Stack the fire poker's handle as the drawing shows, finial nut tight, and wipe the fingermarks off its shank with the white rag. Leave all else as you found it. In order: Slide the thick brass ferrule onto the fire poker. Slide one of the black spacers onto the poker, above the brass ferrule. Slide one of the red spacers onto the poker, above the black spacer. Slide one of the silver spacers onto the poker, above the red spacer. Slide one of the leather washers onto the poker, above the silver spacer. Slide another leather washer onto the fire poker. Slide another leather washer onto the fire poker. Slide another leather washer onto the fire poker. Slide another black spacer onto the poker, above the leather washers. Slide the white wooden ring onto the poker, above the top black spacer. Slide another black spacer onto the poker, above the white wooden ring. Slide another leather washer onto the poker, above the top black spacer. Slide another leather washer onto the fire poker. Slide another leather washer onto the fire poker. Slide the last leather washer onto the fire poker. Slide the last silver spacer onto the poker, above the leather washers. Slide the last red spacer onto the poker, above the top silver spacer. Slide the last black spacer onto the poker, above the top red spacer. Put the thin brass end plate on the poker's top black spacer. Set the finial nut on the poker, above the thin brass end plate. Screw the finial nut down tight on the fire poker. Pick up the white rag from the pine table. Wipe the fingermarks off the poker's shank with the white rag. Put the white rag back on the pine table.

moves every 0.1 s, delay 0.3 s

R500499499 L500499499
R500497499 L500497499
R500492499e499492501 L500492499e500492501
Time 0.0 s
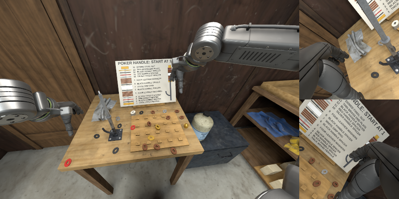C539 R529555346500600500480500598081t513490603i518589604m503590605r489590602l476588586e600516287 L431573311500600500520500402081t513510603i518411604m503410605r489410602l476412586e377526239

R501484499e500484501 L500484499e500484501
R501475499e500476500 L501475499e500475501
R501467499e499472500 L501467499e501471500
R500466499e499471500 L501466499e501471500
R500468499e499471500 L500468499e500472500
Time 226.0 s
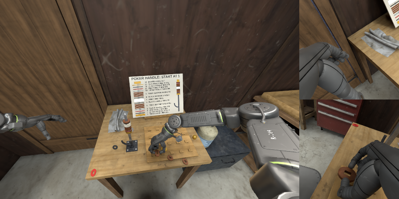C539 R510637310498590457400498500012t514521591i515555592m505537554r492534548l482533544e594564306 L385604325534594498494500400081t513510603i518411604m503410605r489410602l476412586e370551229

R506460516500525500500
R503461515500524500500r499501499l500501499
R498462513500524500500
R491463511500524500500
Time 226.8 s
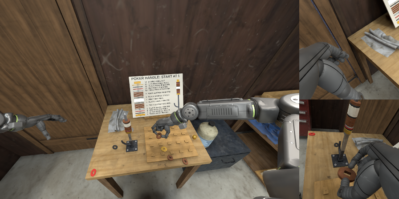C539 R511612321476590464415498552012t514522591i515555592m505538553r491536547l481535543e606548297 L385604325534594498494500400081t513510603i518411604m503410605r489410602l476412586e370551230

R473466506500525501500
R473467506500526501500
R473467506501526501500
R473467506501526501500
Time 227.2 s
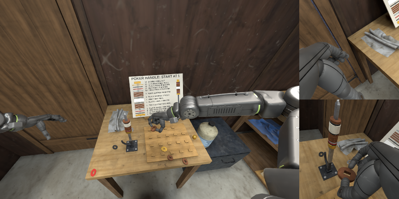C539 R504602324468590472432499573012t514522591i515555592m505538553r491536547l481535543e603543298 L385604325534594498494500400081t513510603i518411604m503410605r489410602l476412586e370551230

R473466505501525501500
R472467505500524501500e462477518
R472469504500523501500e458474516
R471474503500520501500
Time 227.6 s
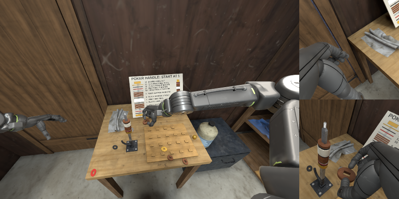C539 R495591326461590482455498589012t514522591i515555592m505538553r491536547l481535542e596539303 L385604325534594498494500400081t513510603i518411604m503410605r489410602l476412586e370551230

R472481501501516500500
R476487500501511500500
R482494499
R488497499
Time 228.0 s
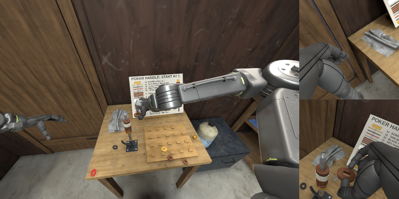C539 R485582328458590492479498598012t514522591i515555592m505538553r491536547l481535542e584531309 L385604325534594498494500400081t513510603i518411604m503410605r489410602l476412586e370551230

Rt500503498i501495497
Rt499501499i500497498m500500501r500500501l501500501
Rm500500502r500499502l501499502
Rm500499503r500499503
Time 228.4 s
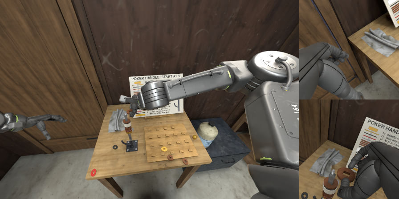C539 R478579329457590497488498599012t514522591i515555592m505538553r491536547l481535542e575528311 L386604325534594498494500400081t513510603i518411604m503410605r489410602l476412586e371551230

Rt500501499l500499502
hold
R501500499
R499500498499501501500
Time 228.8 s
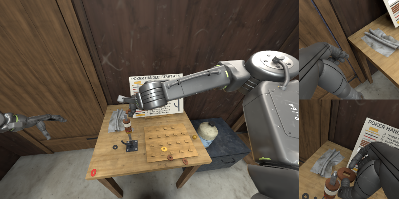C539 R478579329457590497488498599012t514521591i515555591m505537555r491535549l482534544e574528312 L385604325534594498494500400081t513510603i518411604m503410605r489410602l476412586e371551230

R496499498498501503500
R492498498498501504500
R490498498497500505500
R490499498497500505500
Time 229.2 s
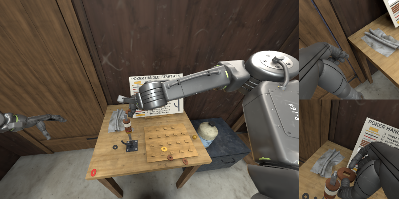C539 R477579329457590497488498599012t514521591i515555591m505537556r491535550l482534545e574528312 L385604325534594498494500400081t513510603i518411604m503410605r489410602l476412586e371551230

R492502499498500504500
R495505499
R498508499
R500510499500500501500
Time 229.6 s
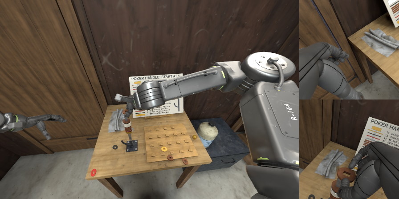C539 R474578328453588494489500599012t514521591i515555591m505537556r491535550l482534545e573529313 L385604325534594498494500400081t513510603i518411604m503410605r489410602l476412586e371551230

R501512499e498505502
R501514499
R501517499
R501520499
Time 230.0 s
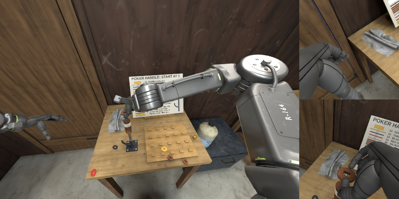C539 R472580328451587494489501599012t514521591i515555591m505537556r491535550l482534545e572531314 L385604325534594498494500400081t513510603i518411604m503410605r489410602l476412586e371551230

R501521499
R501520499
R502516499
R502511499
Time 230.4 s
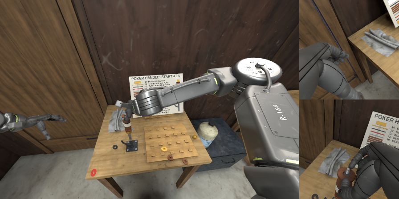C539 R472586328451587494489501599012t514521591i515555591m505537556r491535550l482534545e571533315 L385604325534594498494500400081t513510603i518411604m503410605r489410602l476412586e371551230

R502506499
hold
hold
Rt500502498m500500501
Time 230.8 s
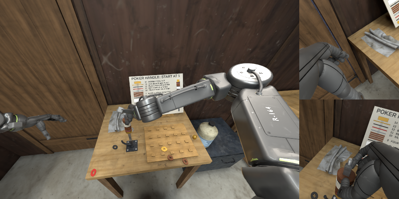C539 R472591328451587494489501599012t514521591i515555591m505537556r491535550l482534545e570537316 L385604325534594498494500400081t513510603i518411604m503410605r489410602l476412586e371551229

Rt500503498i501496499
Ri501495499m500501499r500500499l501501499
Rt500504498r500501498
Rt499504498i500493498m500500498l500501498
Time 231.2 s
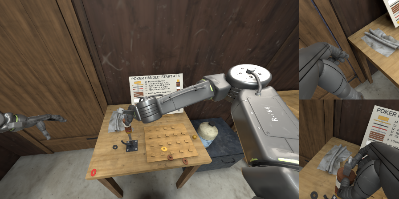C539 R472592328451587494489501599012t515521590i515555591m505537556r491535550l482534545e570537316 L385604325534594498494500400081t513510603i518411604m503410605r489410602l476412586e371551230

Rt499505498m500500498r500501498
Ri501493498m500500498 Lm500501500
Li498500500m500513500r500507501l500501501
Li497500500m500540488r500532497l501517506
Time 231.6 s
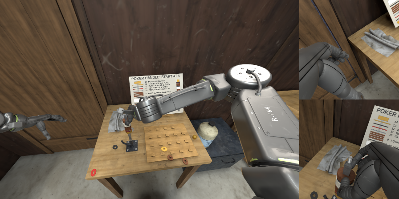C539 R472592328451587494489501599012t515522591i514555591m505537555r491536548l482535544e570537316 L385604325534594498494500400081t513510603i518411604m503410605r489410602l476412586e371551230

Li496500500m501546471r501553476l505544499
Li497500500m502534461r502546460l506552476
Lm502515470r501522459l504534460
Lm501504485l501511470
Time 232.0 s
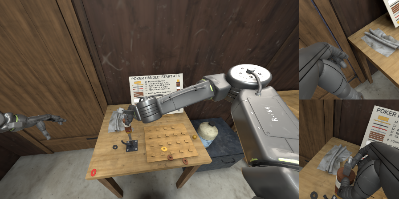C539 R472592328451587494489501599012t515522591i515555592m505537553r491536547l481535543e570537316 L385604325534594498494500400073t513510603i515411604m503440600r490432602l477423590e371551230

Ll500499486
Ll500500495
Rt500502499i501497499 L504499499t500495501i500505501r500500499l501500497
Rt501500500i500499500 L509499497500501500500t500491500i499510498
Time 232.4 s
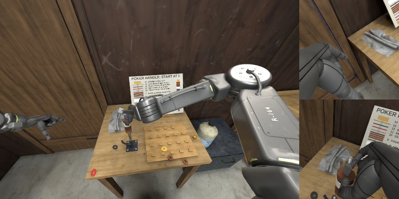C539 R472592328451587494489501599012t515522591i515555592m505537553r491536547l481535543e570537316 L385604325534594498494500400061t513511603i513411604m505463563r491467557l482468554e371551230

R502501499t500499500i500501500 L520500495499502500500t500491498i500510495e500497499
R503500499t499498500i499502500 L533501492499504501500t500494496i500503497l500500499e500497498
Rt499497500i499503500 L546502488498506501500t500494498i500501500e500497498
R503500499t499497500i499503500 L557503485498507501500t500487500i500512500m500500498r500499498l500500498e501496502
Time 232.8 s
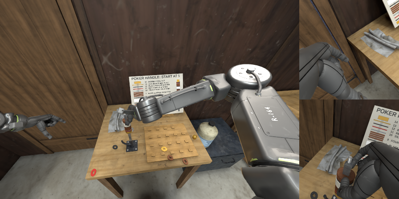C539 R472592328451587494489501599012t515522591i515555592m505537553r491536547l481535543e570537316 L387604325534594498494500400049t513504604i512421605m505463563r491467556l482467551e371551229

R506499500t499492500i499509500m500499503r500498502l500500501 L564503483497508501500t500498499i500503499m500500499r500499500l501500500
R511497500t499494500m500500505r500498503l501498503 L567503483497509501500t500492499i500508499m500500499r500500499l500500499
R521497503m500500505r500498504l501498504e520497493 L569503483497509500500t501486498i501513499m500500497r500500498l500500498
R531497506500499500500m500500505r500499505l500499502e531497488 L569504482497509500500t501483498i502517498l501500498e502498518
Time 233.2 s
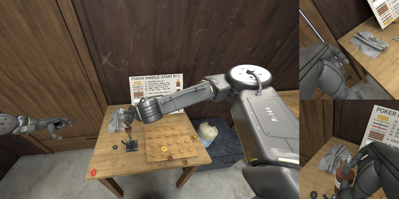C539 R473592328451587494489501599017t514518591i514559592m505537553r491536547l481535543e571537316 L401605321532594494488498401034t513493602i513429603m505463562r491466555l482467549e371550229

R542499510500498499500m500500504l500500501e542500483 L570504482497509500500t501489498i501510498m500500497r500500498l501499498
R551502514501496498500m500500503r500501503l500500501e551504477 L570504482497509501500t501496498i501503497m500500497r500500498l501499498
R557505518501494497500r500500502e555508472 L570503482498509501500t499507492i499492492m500500504r500500502l500500502
R562507522501493497500l501500501e556509466 L570504482498508500500t499513493i499487492r500500502l500500502
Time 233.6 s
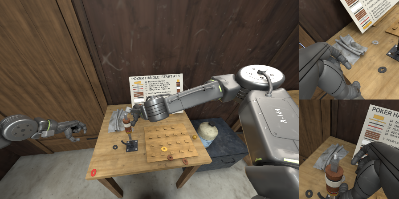C539 R480592330451587494489501599026t513513591i513566592m505537560r492533553l482533547e576537314 L422607316530594488478494403014t514479600i514443601m505463559r491466553l482467548e371548232

R564508524501493497500r500500501l501500501e553509463 L569504482498508500500t497515499i498483501l500500502
R565509525501492497500l500500501 L569504482497509500500t497514505i499488505r500500502l500500502
R565509525502492496500l500500502 L568504482497509500500t500509505i500492505
R565509525502492496500 L568505483497509500500r500500501
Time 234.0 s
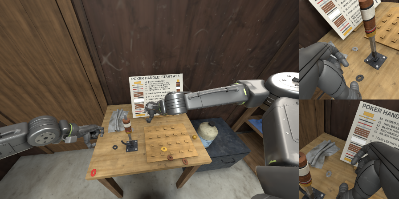C539 R497593336454588491482500598026t513513591i513566592m505537562r492533555l482533548e593539306 L444608310528594482469491405024t513486593i513435593m505463562r492466554l482467549e373546242

R565509525502492496500 L568507484497508500500t501502501i500498501
R565509525501492496500 L568511487497508500500
R565509525502492496500 L567515491498508500500e546508559
R565509525502492496500 L565521496498509500500e553512557
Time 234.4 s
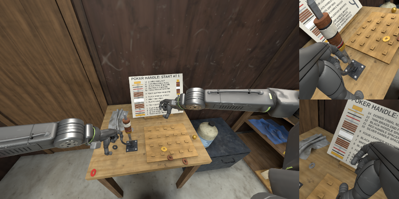C539 R518597344458590489474500597026t513513591i513566592m505537562r492534556l482533550e608543293 L465610305525594476460488409041t512497598i513424599m505463562r492466556l482467550e379544258

R564509525502492496500 L564525499498509501500
R564509524502492496500 L564528501498509501500
R561509523502492496500 L564528501498508500500
R557508521502493497500 L563529502498508500500e561525535
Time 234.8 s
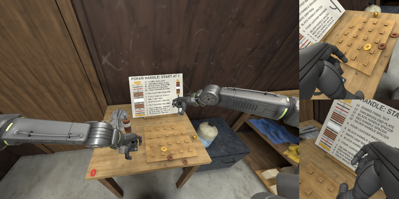C539 R539600352463592487466500594026t513513591i513566592m505537562r492534556l482533550e615547284 L486615302521593471452484414042t512497599i513423599m505463562r492466556l482467550e393545277

R546506517502494497500 L560530502498508500500e561524528
R534504512 L555532501498507500500e559523522
R521502508501497498500 L545533500499506500500e548527514
L532533499e536527508
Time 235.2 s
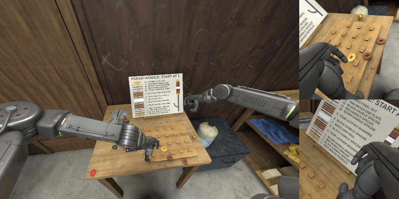C539 R559603360467593485458500591026t513513591i513566592m505537562r492534556l482533550e617551280 L507624302517593466444481419042t512497599i513423599m505463562r492466556l482467550e412553292

L519529498500502500500
R500499499 L509524498
L503515499
L500508499
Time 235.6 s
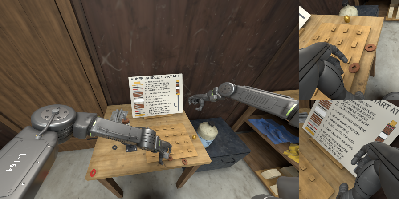C539 R566604362469594485455500589026t513513591i513566592m505537562r492534556l482533550e617551280 L521635302514592463439479423042t512497599i513423599m505463562r492466556l482467550e429560297

hold
L499501499
hold
hold
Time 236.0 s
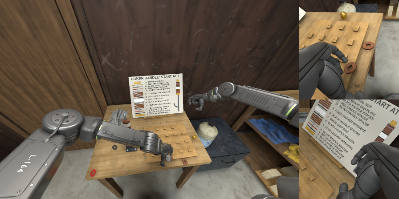C539 R566604362469594485455500589026t513513591i513566592m505537562r492534556l482533550e617551280 L523640302514592463439479424042t512497599i513423599m505463562r492466556l482467550e432565298

hold
hold
R498499498 L498500499
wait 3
L499499499
hold
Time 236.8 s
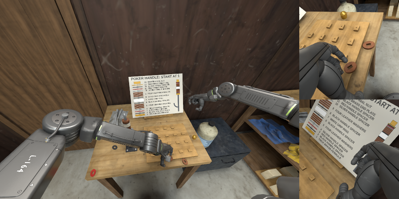C539 R566604362469594485455500589026t513513591i513566592m505537562r492534556l482533550e617551280 L522640302514592463439479424042t512497599i513423599m505463562r492466556l482467550e432565297

hold
L499504499
L499509499
L499515498500501499500
L500519498
L500518499
L500514499
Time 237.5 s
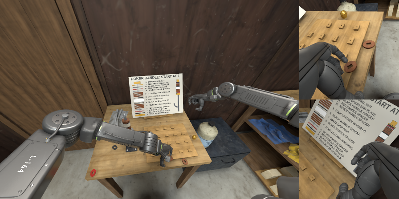C539 R566604362469594485455500589026t513513591i513566592m505537562r492534556l482533550e617551280 L522641302514592463439479424042t512497599i513423599m505463562r492466556l482467550e432566297

L502508500
L505504500
L510501501
L514500502
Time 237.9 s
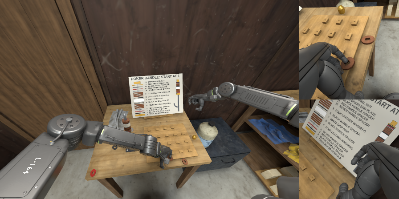C539 R566604362469594485455500589026t513513591i513566592m505537562r492534556l482533550e617551280 L522647302515592463438479424042t512497599i513423599m505463562r492466556l482467550e432570297

L515500502e517499503
L514499501
R499499499 L509496500
L505492500
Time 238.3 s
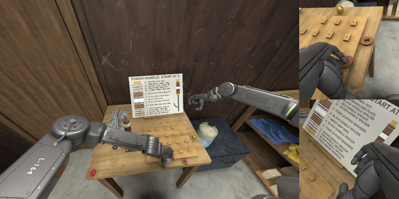C539 R566604362469594485455500589026t513513591i513566592m505537562r492534556l482533550e617551280 L525648303515592463438480424041t512497599i513424599m505463562r492466556l482467550e435572297

L501489500
L500488499
L499491501501500499500
L500495504502500497500
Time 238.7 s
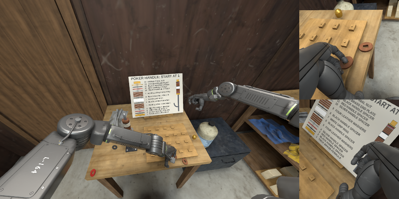C539 R566604362469594485455500589026t513513591i513566592m505537562r492534556l482533550e617551280 L529646303515592463438479424042t512497599i513423599m505463562r492466556l482467550e438570298

L501498509504499493500
L502499514506499489500
L502499517507499486500
L502499519507499486500
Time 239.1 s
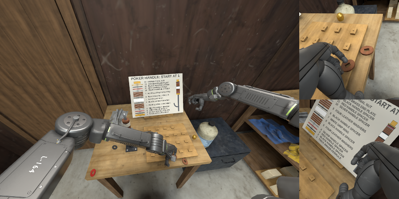C539 R566604362469594485455500589026t513513591i513566592m505537562r492534556l482533550e617551280 L529643304515592464438481424042t512497599i513423599m505463562r492466556l482467550e438569298

L502499515506499488500
L501500511505499491500
hold
hold
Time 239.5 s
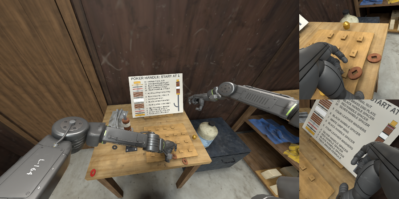C539 R566604362469594485455500589026t513513591i513566592m505537562r492534556l482533550e617551280 L530643310528591470437494423042t512497599i513423599m505463562r492466556l482467550e434574296

hold
hold
hold
L500501498t500495494i500506493
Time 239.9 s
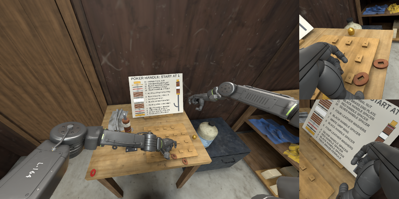C539 R566604362469594485455500589026t513513591i513566592m505537562r492534556l482533550e617551280 L531643313535590474437502422042t512497599i513423599m505463562r492466556l482467550e431578295

L501503498t501490492i501511492
L502505498500501499500t501492496i501506497
L503507497t500495500i500505501m500500499r500500499l500500499
L502507497t500497498i499499498m500501500r500500499
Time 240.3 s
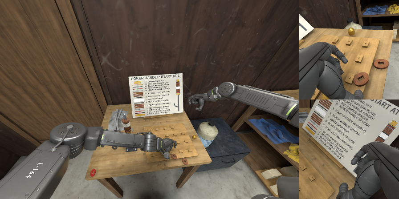C539 R566604362469594485455500589026t513513591i513566592m505537562r492534556l482533550e617551280 L531644313535590474437502422036t512494596i513428596m505463562r492466556l482467550e431578294

L502507497t500499497i500501497r500501500
L501505498r500500501
L501505498t500498499i500503499l500500501
L502505497t500491498i501510497m500500498r500499498l500500499
